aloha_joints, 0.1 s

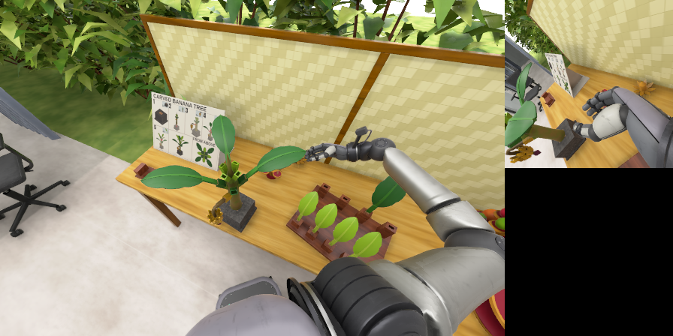R joints 139 101 38 92 -39 -60 24, 441 -330 306, -1 96 -26, 90 -10 -42, 25, tips 13 21 104, 18 58 105, 3 58 105, -11 59 102. Torso joints 838. Base. Camera 122 -25 744, 59 -18 -79, -29 -96 0
[2.424, 1.766, 0.655, 1.604, -0.675, -1.048, 0.421, 0.31, 0.013, 0.021, 0.104, 0.018, 0.058, 0.105, 0.003, 0.058, 0.105, -0.011, 0.059, 0.102, 0.838, 0.000, 0.000, 0.000]

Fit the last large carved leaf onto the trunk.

[2.331, 2.017, 0.894, 1.616, -0.839, -1.201, 0.422, 0.31, 0.013, 0.021, 0.104, 0.018, 0.058, 0.105, 0.003, 0.058, 0.105, -0.011, 0.059, 0.102, 0.838, 0.000, 0.000, 0.000]
